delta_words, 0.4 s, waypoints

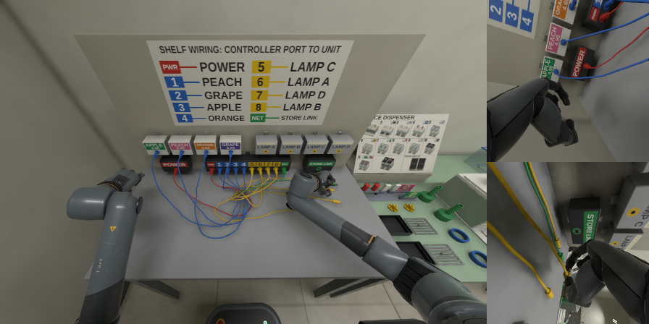R 372 575 416, 74 64 -19, 33 -11 94, 0, tips 15 34 108, 25 57 110, 6 45 64, -14 43 56. L -414 480 354, -52 81 27, -23 18 -96, 16, tips 17 -24 108, 26 -68 109, 6 -44 75, -13 -40 66. Base. Camera 621, 0 70 71, 100 0 0

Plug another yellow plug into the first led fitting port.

R left 30 up 56 away 3 tipnear 1 ccw 11 tipright 1t503510495i499490494m500500500r500500500 L right 0t500501500i500501500m500500500r500500500 B500500500
